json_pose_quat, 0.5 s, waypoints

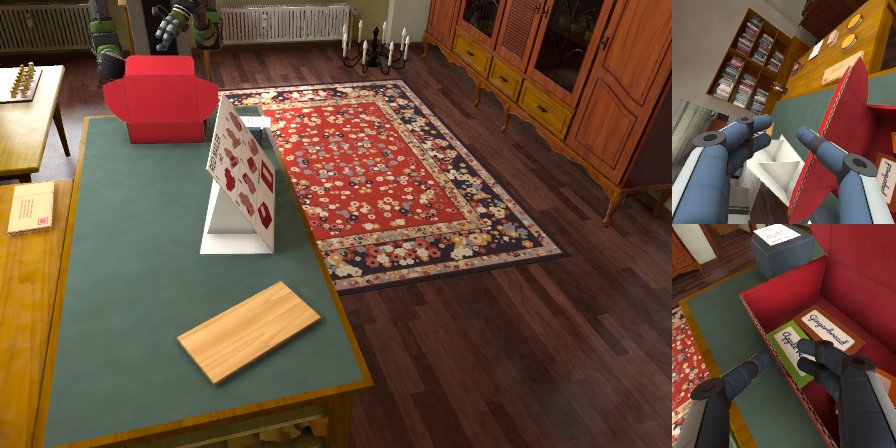R 605 -31 69, 47 62 -63, 78 -62 -3, 27, tips 0 -23 145, 12 22 147, -12 21 146. L 660 -39 318, 84 -49 -21, -37 -25 -89, 27, tips 0 23 146, 12 -21 146, -12 -21 146. Base. Camera 2459 -90 942, -74 29 -61, 32 95 6
{"right": {"position": [0.605, -0.031, 0.069], "rotation": [0.197, -0.816, -0.388, -0.380], "gripper": 0.027, "thumb": [0.000, -0.023, 0.145], "index": [0.012, 0.022, 0.147], "middle": [-0.012, 0.021, 0.146]}, "left": {"position": [0.660, -0.039, 0.318], "rotation": [0.192, -0.520, 0.580, -0.597], "gripper": 0.027, "thumb": [0.000, 0.023, 0.146], "index": [0.012, -0.021, 0.146], "middle": [-0.012, -0.021, 0.146]}, "base": [0.000, 0.000, 0.000]}

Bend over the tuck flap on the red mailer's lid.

{"right": {"gripper": 0.028, "index": [0.012, 0.023, 0.147], "middle": [-0.012, 0.022, 0.146]}, "left": {"position": [0.635, -0.038, 0.290], "rotation": [0.279, -0.454, 0.672, -0.514], "thumb": [0.000, 0.022, 0.145], "middle": [-0.012, -0.022, 0.147]}}
